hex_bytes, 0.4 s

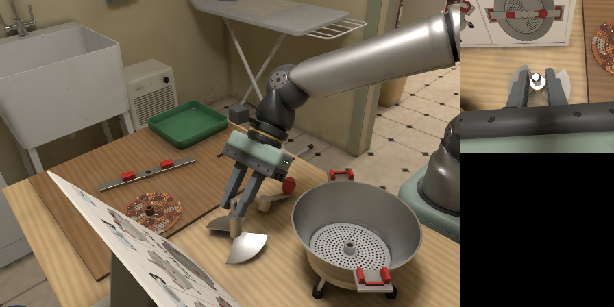R -23 444 480, -47 74 -48, -72 0 69, 22. Camera 1390, -4 57 82, 100 7 0

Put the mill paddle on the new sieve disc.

84C7F57A8806806806FFF
